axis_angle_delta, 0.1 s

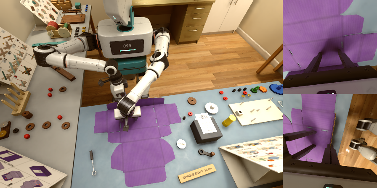R 412 -42 57, 19 20 -96, -98 1 -19, 2. L 510 -42 17, -23 0 -97, -2 -100 0, 70. Base. Camera 879 -30 771, -58 10 -81, 15 99 1

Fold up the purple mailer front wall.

right position: 0.0 0.0 -0.3; rotation: 0.10 0.94 0.34 0.8; gripper: 0.0
left position: 0.5 1.1 1.4; rotation: -0.94 0.16 0.29 6.8; gripper: 10.0
base: 0.0 0.0 0.0
